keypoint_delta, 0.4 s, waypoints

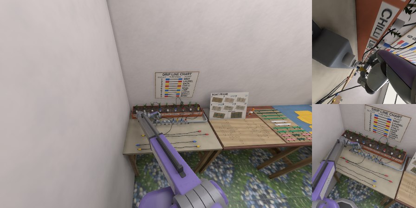R 59 817 714, 84 30 -45, 46 4 89, 0, tips 20 37 105, 19 57 103, 7 33 70, -8 29 64, -17 31 56. Base. Camera 893, 0 65 76, 100 0 0

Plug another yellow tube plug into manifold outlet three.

R500500501498500495502500503t498509492i502491495m500499499r500500499l500501499 B500500500
